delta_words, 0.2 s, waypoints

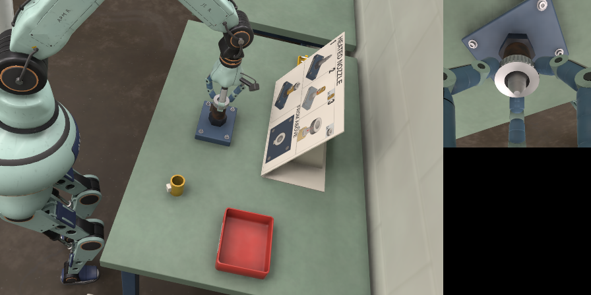R 137 902 899, 0 100 0, -92 0 -39, 43, tips 0 -29 146, 26 14 146, -26 15 147. Base. Camera 1018, 12 78 62, 99 -15 0

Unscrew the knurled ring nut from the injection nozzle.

R down 2 tipaway 0 close 13t500508497i489494496m512493495 B500500500
